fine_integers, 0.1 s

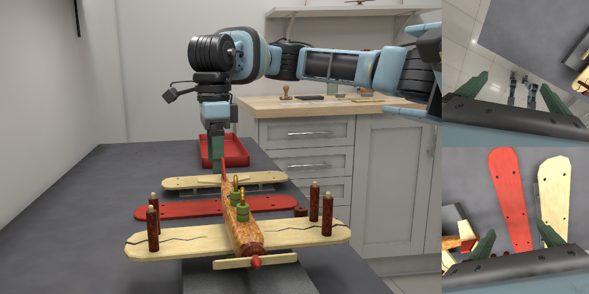R 481 -384 104, 0 0 -100, -24 -97 0, 86. L 445 169 202, 0 0 -100, 0 -100 0, 110. Base. Camera 713 254 288, -35 -91 -22, -93 36 -3
48115,-38352,10383,-31164,3800,-27,8580,44459,16908,20230,31406,17,12,11000,0,0,0

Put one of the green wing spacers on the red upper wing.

48327,-37676,16083,-31167,3805,-21,4580,44455,16917,20241,31406,17,13,11000,-2,2,0
